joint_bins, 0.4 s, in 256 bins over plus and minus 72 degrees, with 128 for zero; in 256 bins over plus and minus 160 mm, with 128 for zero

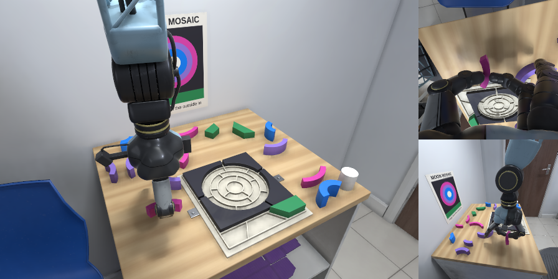R joints -35 38 -16 124 28 21 -2, 555 189 65, 1 0 -100, 100 -5 1, 8, tips 0 -20 158, 30 103 173, 0 11 160, -30 103 173. Torso joints 529. Base. Camera 161 209 470, 80 -25 -55, -30 -95 -1

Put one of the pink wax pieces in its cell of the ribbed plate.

150 125 145 131 97 123 73 0 128 128 128 128 128 128 128 128 128 128 128 128 128 128 128 128
